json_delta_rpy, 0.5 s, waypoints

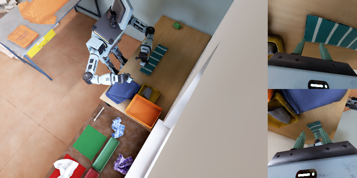R 469 -293 225, 8 56 -82, -99 14 0, 50. L 504 -39 127, 15 10 -98, -2 99 10, 51. Base. Camera 942 -899 1725, -23 32 -92, 85 53 -3

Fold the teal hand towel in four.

{"right": {"position": {"x": 0.1, "y": -0.3, "z": -0.2}}, "left": {"position": {"x": 4.8, "y": -14.0, "z": -106.5}, "rotation": {"roll": 0.3, "pitch": 2.7, "yaw": -0.8}}}
